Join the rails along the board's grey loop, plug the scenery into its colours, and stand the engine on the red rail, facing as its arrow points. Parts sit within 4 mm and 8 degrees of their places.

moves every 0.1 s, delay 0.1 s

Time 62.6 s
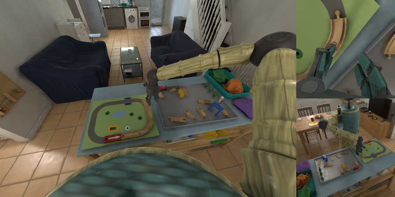C547 R509643381500600500585500552056e608533345

R553500485e547498470
R554500485500499499500e546501468
R554500485e545502466
R553500486e544503464
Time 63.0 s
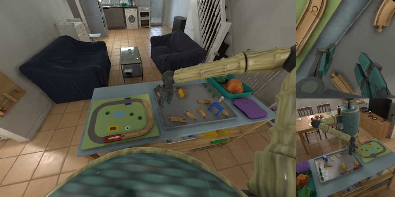C547 R533642374500600500585500553056e629532332

R553500486499499500500e543504461
R554500485e542506458
R554500485e540506456
R552502486e536509457
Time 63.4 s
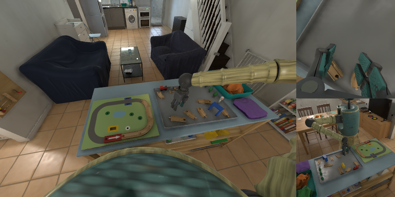C547 R556642368499600500584501554056e648534315

R548504487500499499500e532512459
R540508489e526512466
R532510492e518511475
R520511495
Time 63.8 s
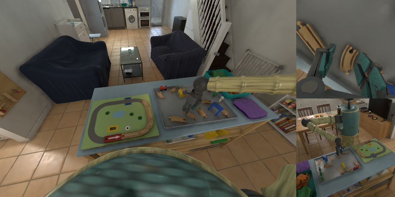C547 R573644363499600500584500555056e662539297

R510511497
R503507499
hold
hold
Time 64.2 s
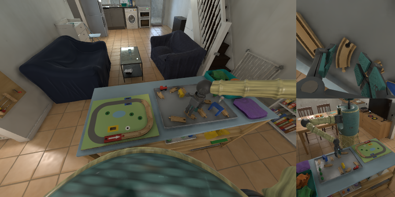C547 R579649362500600500584500555056e665542293

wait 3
R499499500
hold
R499500500
R499500500
hold
R499501500
R499506500
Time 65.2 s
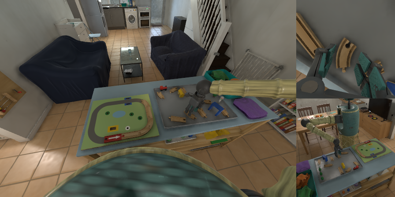C547 R579649362500600500584500555056e665542294

R498512500
R498514500
R499514500
R500510500
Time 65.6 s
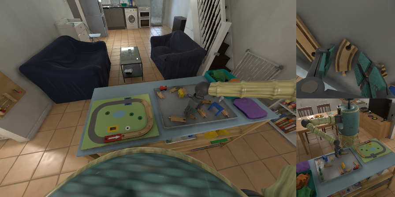C547 R578653362500600500584500555056e664543296

R500506500
hold
R499501500
hold
